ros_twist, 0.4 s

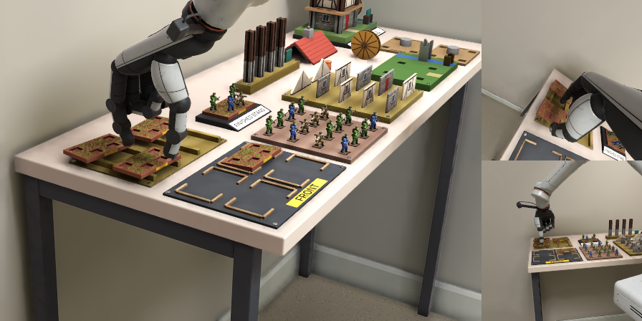R 779 210 49, -1 0 -100, 94 -34 -1, 36, tips 21 27 177, 22 106 178, 9 62 105, -14 57 94, -30 56 84. Camera 427 1264 501, 18 -90 -40, -98 -22 5

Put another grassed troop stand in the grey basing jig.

twist: {linear: {x: 0.004, y: 0.002, z: -0.048}, angular: {x: 0.00, y: 0.00, z: -0.02}}
gripper: {position: 0.036}
thumb: {thumb_x: 0.000, thumb_y: 0.000, thumb_z: 0.000}
index: {index_x: 0.000, index_y: 0.000, index_z: 0.000}
middle: {middle_x: 0.000, middle_y: 0.000, middle_z: 0.000}
ring: {ring_x: 0.000, ring_y: 0.000, ring_z: 0.000}
little: {little_x: 0.000, little_y: 0.000, little_z: 0.000}
